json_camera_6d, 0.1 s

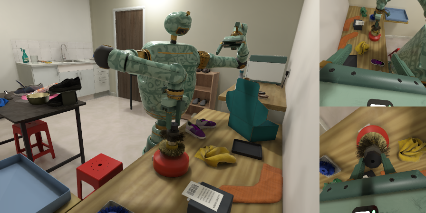R 58 76 774, -3 95 32, 73 -20 66, 44. L 381 -304 1016, -50 76 -42, -76 -16 63, 110. Base. Camera 527, 3 -95 -32
{"right": {"position": [0.058, 0.076, 0.774], "rotation": [-0.686, -0.254, 0.682, 0.727, -0.196, 0.658], "gripper": 0.044}, "left": {"position": [0.381, -0.304, 1.016], "rotation": [-0.414, -0.634, -0.653, -0.758, -0.156, 0.633], "gripper": 0.110}, "base": [0.000, 0.000, 0.000]}

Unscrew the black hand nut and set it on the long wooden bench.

{"right": {"position": [0.057, 0.075, 0.773], "rotation": [-0.681, -0.258, 0.685, 0.731, -0.192, 0.654], "gripper": 0.038}, "left": {"position": [0.381, -0.304, 1.016], "rotation": [-0.415, -0.634, -0.652, -0.758, -0.156, 0.633], "gripper": 0.110}, "base": [0.000, 0.000, 0.000]}
